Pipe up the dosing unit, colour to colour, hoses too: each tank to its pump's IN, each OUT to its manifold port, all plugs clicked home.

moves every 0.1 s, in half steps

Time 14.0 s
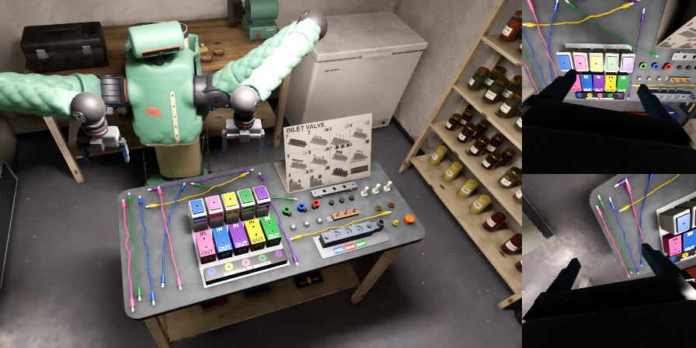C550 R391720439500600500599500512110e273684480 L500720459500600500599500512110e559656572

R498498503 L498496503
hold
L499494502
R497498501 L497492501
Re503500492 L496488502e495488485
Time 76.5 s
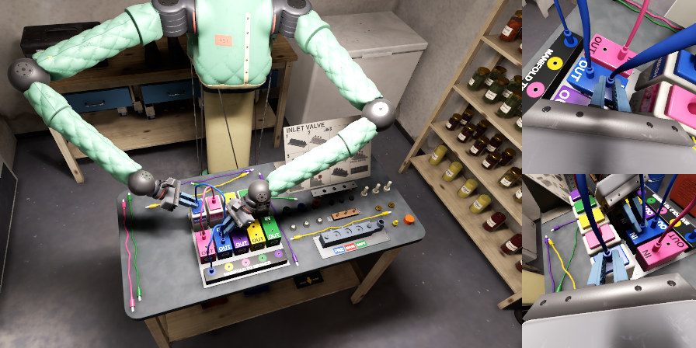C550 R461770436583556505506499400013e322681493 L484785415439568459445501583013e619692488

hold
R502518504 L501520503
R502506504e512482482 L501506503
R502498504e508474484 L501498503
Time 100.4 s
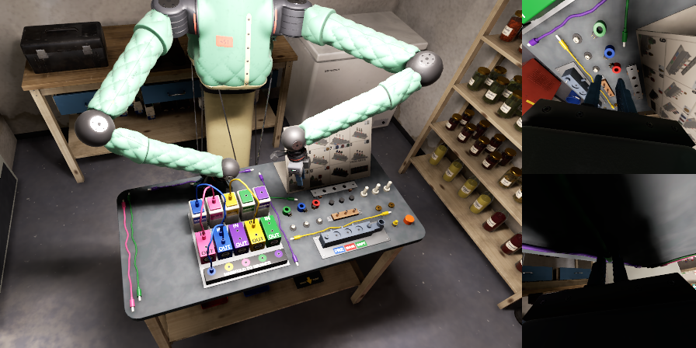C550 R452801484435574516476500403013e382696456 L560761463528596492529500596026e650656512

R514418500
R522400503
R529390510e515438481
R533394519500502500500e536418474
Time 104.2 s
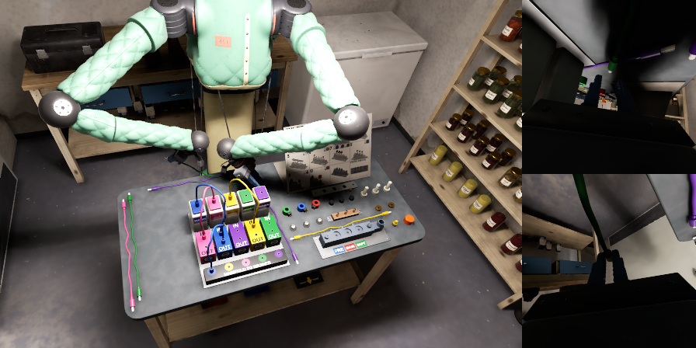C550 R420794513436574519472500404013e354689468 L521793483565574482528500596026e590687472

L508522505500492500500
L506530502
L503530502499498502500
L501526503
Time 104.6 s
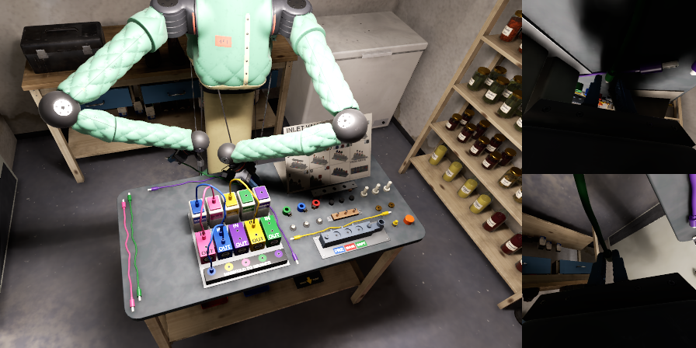C550 R420794513436574519472500404013e354689468 L522800484565574484524500597026e590691473

L501518503
L502510501
L502504501
hold
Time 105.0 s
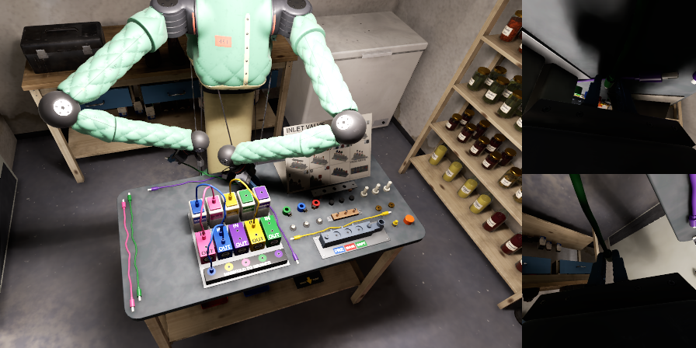C550 R420794513436574519472500404013e354689468 L522802483565574484524500597026e590693473

hold
L501498503500500500474
hold
hold
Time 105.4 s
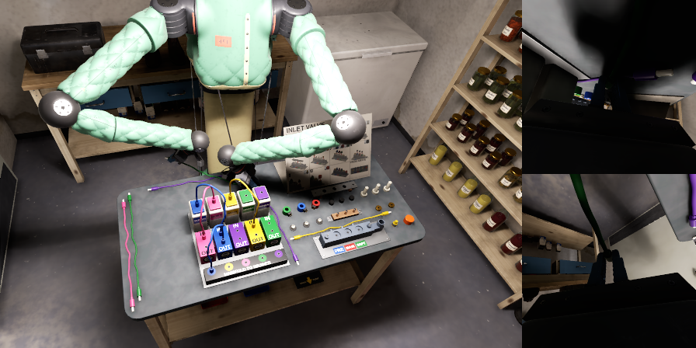C550 R420794513436574519472500404013e354689468 L522802484565574484524500597014e589693473

hold
hold
hold
R503472502 L501476503
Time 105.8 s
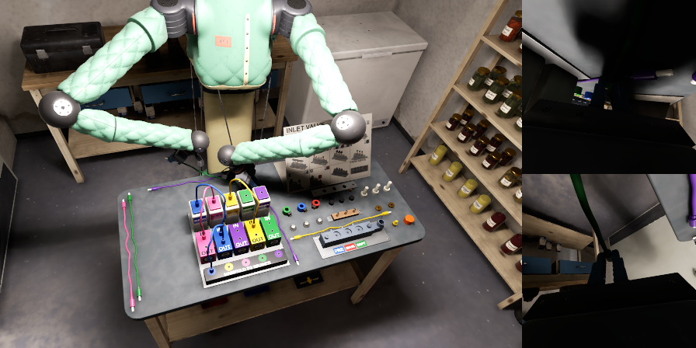C550 R420794513436574519472500404013e354689468 L521802484565574484524500597013e589693473

R506446502 L498454503
R510416499498500496500 L495428504499500504500
R511404498497500491500 L495416504503500509500
R518396488494500480500e447422523 L503408485506500520500
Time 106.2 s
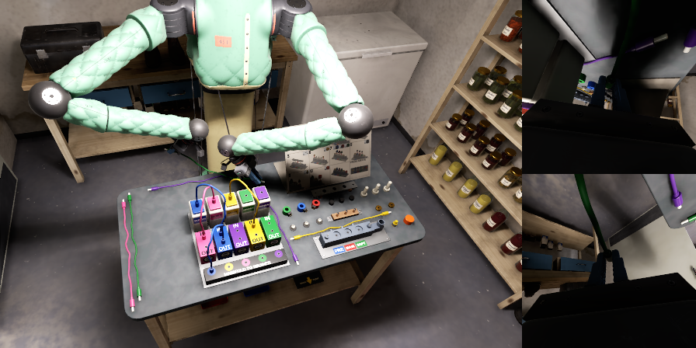C550 R421777512440578518472500404013e349681469 L520787483561578484525500597013e593685473

R524406475492502473500e439426534 L511418464507500529500
R540418454490502467500e441430535 L516428439509502534500
R553434441490504465500e451446535 L515444426509504537500
R564450432488504463500e464460526 L513456418511504538500
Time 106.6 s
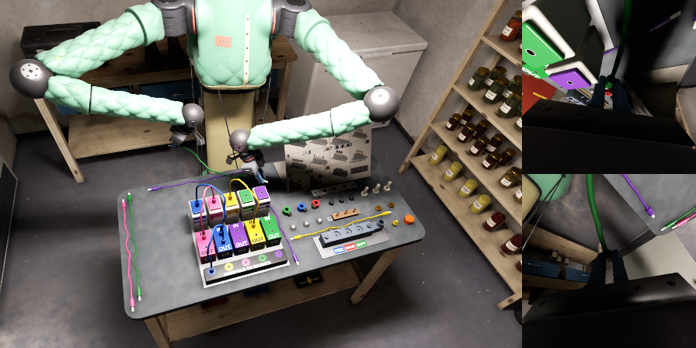C550 R430762502460591513470500405013e338667476 L523774471541591489526500596013e612672480

R571456425486504462500e475468520 L511462414511504538500
R572466423488504463500e481480514 L512470417511506538500
R576470421488504463500e490488508 L513474411509504537500
R576476425488504463500e494496506 L511480421509504537500
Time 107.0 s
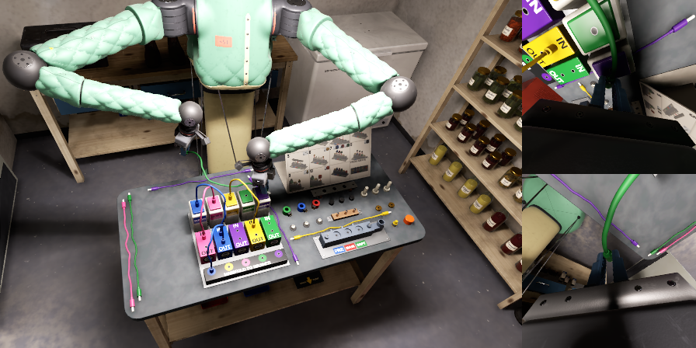C550 R445756486485599506467500406013e334662479 L525768453515599496529500596013e627668490

R574478431487504465500e499502502 L510482427510506535500
R573484436487504465500e500510500 L510484434509506534500
R574490439485504464500e507518497 L507488438511504534500
R576492440485504464500e512520493 L509492443513504535500
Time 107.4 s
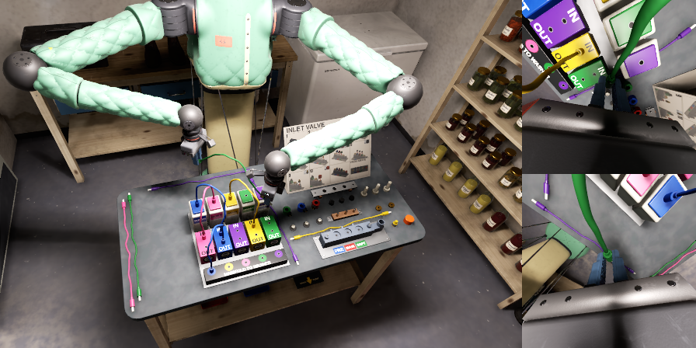C550 R459753472509600497465500406013e334663479 L527766439492600504533499595013e635670497

R578496444485504464500 L507496449513506535500
R581496446485504464500 L509496453512506537500
R578498453485504464500 L508498462512506537500
R579500461485506464500e518536488 L507496471512504537500
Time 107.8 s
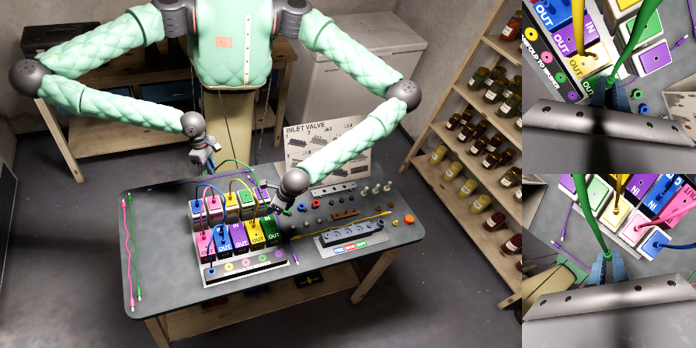C550 R476752460533593487462500407013e335669478 L528766429467593514537500593013e639678501

R579500468485506464500 L507496483513504535500
R577498474484504466500 L505496492513506535500
R579500478483504465500 L506498499515506536500
R576500483484506466500 L504498505514506533500
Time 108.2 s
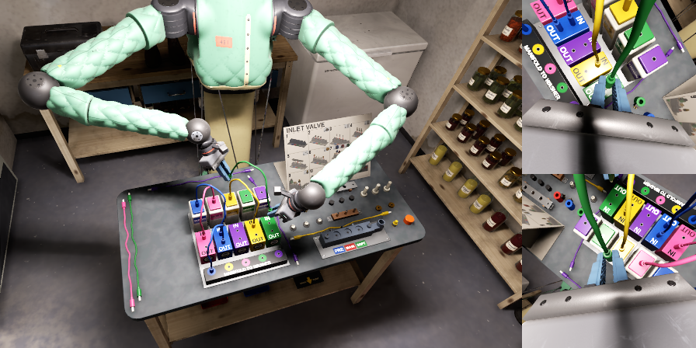C550 R489752455551583477460500409013e339678476 L529765427448582522540500592013e641688506

R573502488485506468500e529570493 L504500512513506530500
R570510491487506472500e534574491 L503506517513506528500
R562520493488504478500e536572493 L505518518510506521500
R544534498493502486500e532564495 L505536515507504512500
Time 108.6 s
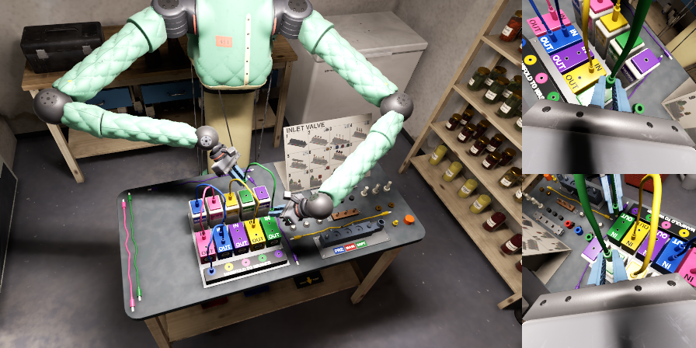C550 R505755452566568468456500410013e344692475 L530768430434568532544500590013e641696510

R522540500497502493500e523544498 L502542508502502504500
R508540503 L498542506
R499528504 L498530503
R497520505 L498520503
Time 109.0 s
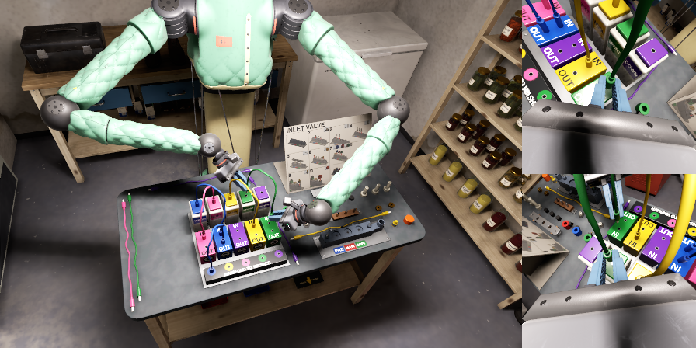C550 R507762451567567467455500410013e347700476 L531777431433567533545500589013e640701510

R498510503 L499508502
L499502502
R501500503 L499500502
hold
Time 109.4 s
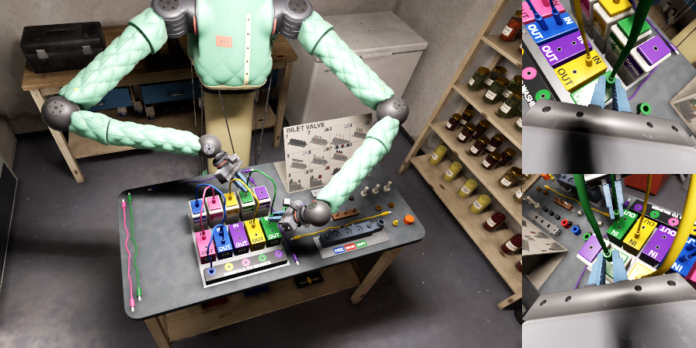C550 R507763452567567467455500411013e347701476 L531778431434567533545500589013e639702510

hold
R499498502
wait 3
R498498503 L499496502
L497496501
R498498503
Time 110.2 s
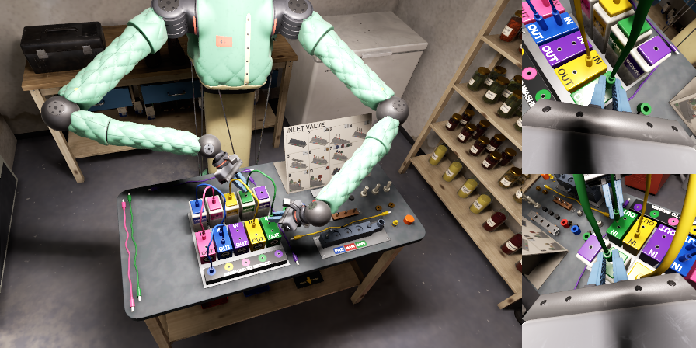C550 R506763451567567467455500411013e347701477 L530778431434567533545500589013e639702510

hold
hold
hold
R499504502 L495510504503500509500
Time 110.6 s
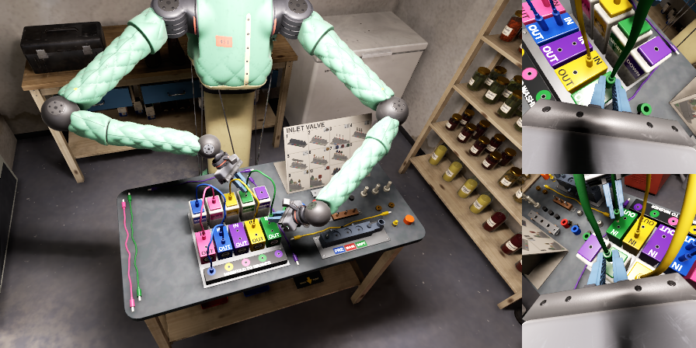C550 R506763452567567467455500411013e346701477 L530778430433567533545500589013e639702510

R499510502 L491520506506500516500
R499512502 L494522506506500513500e477534492
R501508503 L496512502
R501508503 L499508502
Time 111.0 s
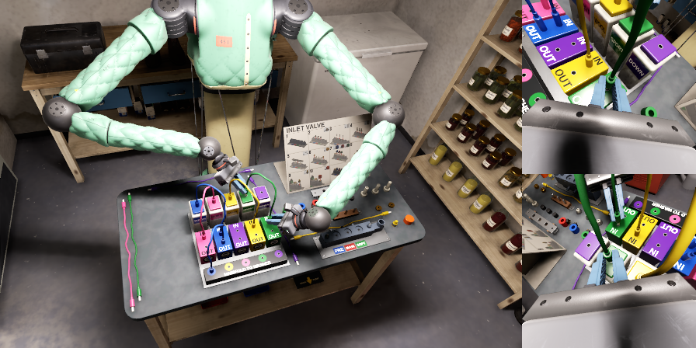C550 R506766451567567467455500411013e347703477 L529782431428560535545501589013e637707510

R501508503 L499510504
R499510502 L501508503
R499510502 L499512502
R499510502500500500500 L498512503501500498500
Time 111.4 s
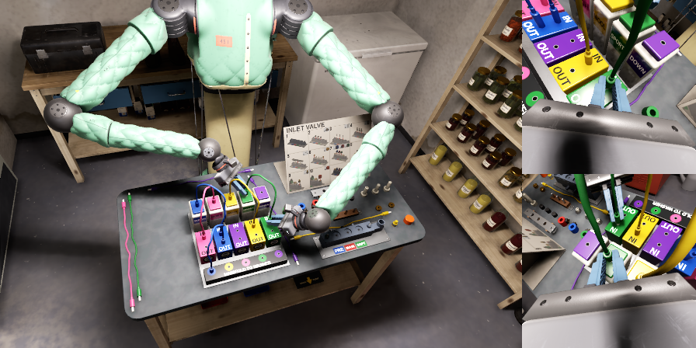C550 R506768451567566466455500411013e347704478 L529783431428560535545501589013e637708510

Re508494491
hold
hold
R499512502 L498512503
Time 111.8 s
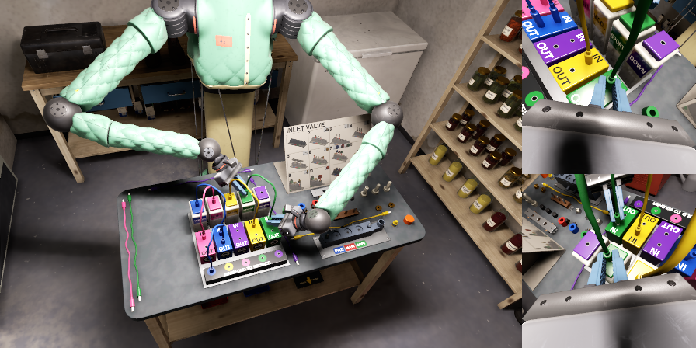C550 R506768451567566466455500410013e347704478 L529783431428560536545500589013e637708510

R499518502 L498520503
R499524502 L498524503
R499524504 L498524503
R499526504 L498528503
